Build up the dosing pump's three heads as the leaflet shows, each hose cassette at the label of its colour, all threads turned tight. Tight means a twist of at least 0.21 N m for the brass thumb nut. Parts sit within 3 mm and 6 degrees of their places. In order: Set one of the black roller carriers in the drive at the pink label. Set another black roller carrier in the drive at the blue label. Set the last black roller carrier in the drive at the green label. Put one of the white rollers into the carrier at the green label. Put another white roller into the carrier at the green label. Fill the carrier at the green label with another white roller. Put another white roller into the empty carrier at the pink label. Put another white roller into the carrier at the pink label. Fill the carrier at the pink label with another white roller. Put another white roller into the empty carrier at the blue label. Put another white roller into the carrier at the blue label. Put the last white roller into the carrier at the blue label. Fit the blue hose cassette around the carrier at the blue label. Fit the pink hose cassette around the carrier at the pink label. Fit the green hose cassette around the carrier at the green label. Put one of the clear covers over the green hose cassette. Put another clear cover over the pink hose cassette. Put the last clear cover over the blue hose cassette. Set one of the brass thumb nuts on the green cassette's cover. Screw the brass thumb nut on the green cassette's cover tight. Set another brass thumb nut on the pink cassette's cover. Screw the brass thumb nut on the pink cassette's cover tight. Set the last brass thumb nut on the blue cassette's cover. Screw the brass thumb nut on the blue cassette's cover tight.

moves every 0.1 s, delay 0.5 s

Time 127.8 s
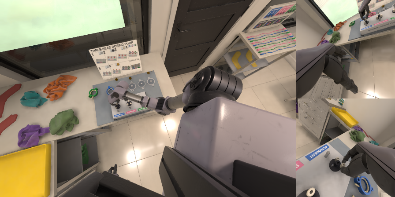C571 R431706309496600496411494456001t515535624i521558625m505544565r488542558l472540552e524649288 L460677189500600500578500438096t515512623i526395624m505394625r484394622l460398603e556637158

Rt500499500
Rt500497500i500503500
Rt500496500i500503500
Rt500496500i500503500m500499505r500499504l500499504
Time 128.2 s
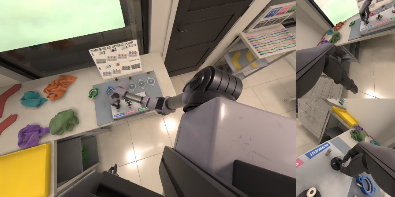C571 R431710309496600496411494456003t515534624i522559625m505544565r488542558l472540552e524648288 L460677189500600500578500438096t515512623i526395624m505394625r484394622l460398603e556637158

Ri500502500m500500506r500499505
Rm500500506r500499506l500499505
R500499501m500500505r500499504l500499504
R502490502r500500503l500499503
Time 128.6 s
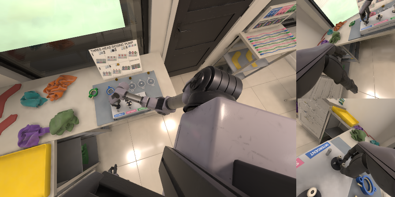C571 R431710309496600496411494456006t515532624i522561625m505544565r488542558l472540552e524649288 L460677189500600500578500438096t515512623i526395624m505394625r484394622l460398603e556637158

R504481506t500498500i500502500r500500502
R510483512500502500500l500500501
R515490519500504500500
R519497522500509500500
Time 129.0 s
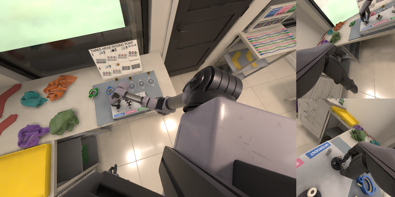C571 R431710309496600496411494456010t515529624i522564625m505543571r489540564l473538557e524649288 L460677189500600500578500438096t515512623i526395624m505394625r484394622l460398603e556637158

R520501524500514499500
R525505531499517498500
R531507539499518499500
R536508544500518499500
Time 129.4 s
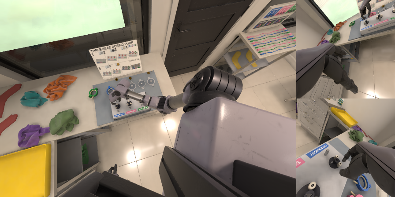C571 R434704312495600496410494457012t515527624i522566625m505543574r489540566l473538559e527649290 L460677189500600500578500438096t515512623i526395624m505394625r484394622l460398603e556637158

R536509544501518499500
R534508542500518499500
R536508544500518499500
R536508544500518499500
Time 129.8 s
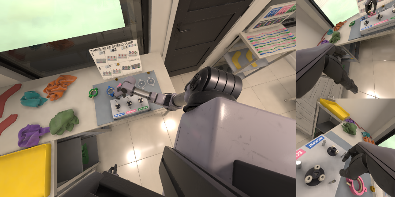C571 R443705324496600496403495476013t515527624i522566625m505543574r489540566l473538559e537650295 L460677189500600500578500438096t515512623i526395624m505394625r484394622l460398603e556637158

R536509543500518499500
R535508543501518499500
R535508543501518498500
R535508543501518498500
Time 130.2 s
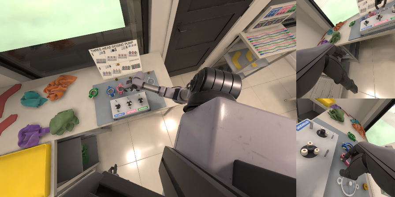C571 R458708342497600497400497502013t515527624i522566625m505543574r489540566l473538559e552648306 L460677189500600500578500438096t515512623i526395624m505394625r484394622l460398603e556637157

R534508543501518499500
R535508542501518499500
R536509544501518499500
R535508543501518499500
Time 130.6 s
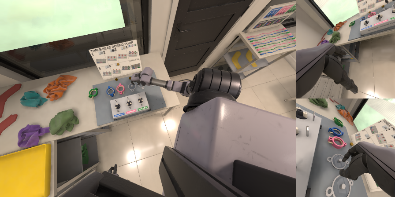C571 R473712361497600498404498528013t515527624i522566625m505543574r489540566l473538559e564643315 L460677189500600500578500438096t515512623i526395624m505394625r484394622l460398603e556637157

R534508543501518499500
R532507539501518499500
R528506534501517499500
R522506527501515499500
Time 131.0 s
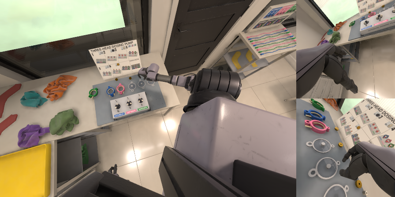C571 R487715379499600498415500552013t515527624i522566625m505543574r489540566l473538559e570638323 L460677189500600500578500438096t515512623i526395624m505394625r484394622l460398603e556637157

R516505521501511500500
R513507516
R512508514
R507506508
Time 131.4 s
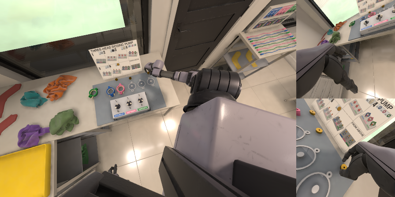C571 R501718396500600499431500572013t515527624i522566625m505543574r489540566l473538559e572634328 L460677189500600500578500438096t515512623i526395624m505394625r484394622l460398603e556637157

hold
R500501500
hold
hold
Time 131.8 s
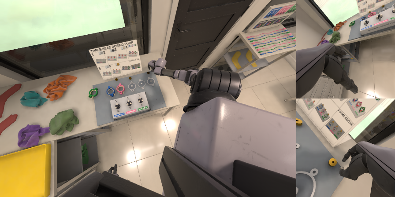C571 R508721405500600500441500580013t515527624i522566625m505543574r489540566l473538559e569634330 L460677189500600500578500438096t515512623i526395624m505394625r484394622l460398603e556637158

hold
R500505499
R500509499t500502500
R499510499t500506500i499496500
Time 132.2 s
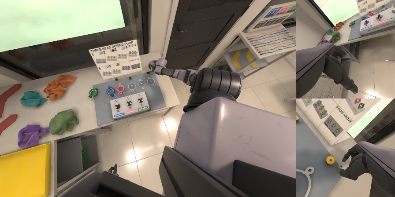C571 R509722406500600500440500580013t515527624i522566625m505543574r489540566l473538559e568634331 L460677189500600500578500438096t515512623i526395624m505394625r484394622l460398603e556637158

R500507500500501499500
R500504500t500505500
R500501499500500500500t500504500i499496500
Rt500504500
Rt500504500i499496500
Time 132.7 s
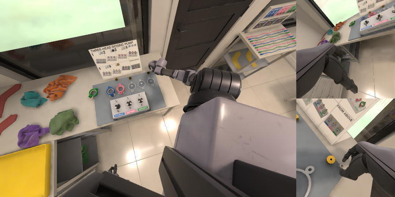C571 R509724406500600500440500580013t515527624i522566625m505543574r489540566l473538559e566635330 L460677189500600500578500438096t515512623i526395624m505394625r484394622l460398603e556637158

Rt501501499i500499499
Rt501505498i500495498m500500499r500500498l500500499
Rt501507498i499493498m500500497r500500497l500500497
Rr500500497
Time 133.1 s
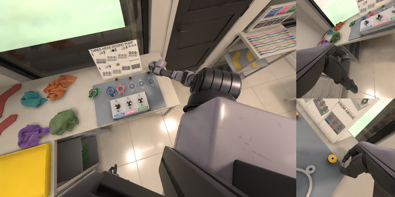C571 R509726406500600500441500581004t515534624i522561625m505543574r489540566l473538559e564636330 L460677189500600500578500438096t515512623i526395624m505394625r484394622l460398603e556637158

Rm500500497r500500497l500500498
Rm500500497r500500497l500500498
R500498500m500500497r500500497l500500498
R500487497m500500497r500500497l500500498
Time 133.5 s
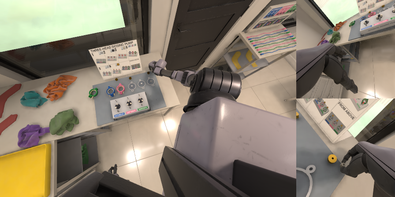C571 R509725406500600500441500581001t515535624i522560625m505543574r489540566l473538559e564636330 L460677189500600500578500438096t515512623i526395624m505394625r484394622l460398603e556637158

R499476491
R498472476500498500500m500500497r500501498l500501498
R497475461499494500500
R496481455499482500500
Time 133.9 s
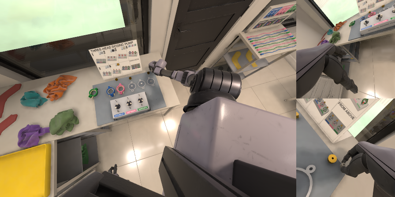C571 R509725406500600500441500581000t515536624i521559626m505543569r489540561l473538556e564636330 L460677189500600500578500438096t515512623i526395624m505394625r484394622l460398603e556637158

R496486456499470500500
R495489453500466501500
R495491448499468501500
R495492444499471500500
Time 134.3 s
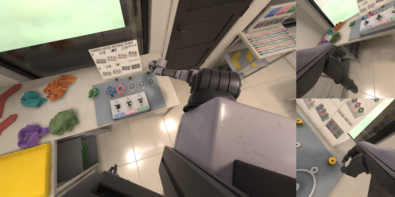C571 R509718402500600500440500580000t514536624i521559626m505543566r488541558l473538554e574632330 L460677190500600500578500438096t515512623i526395624m505394625r484394622l460398603e556637157

R495491444499472500500
R495491445499473500500
R495492443499473500500
R494492443499473500500
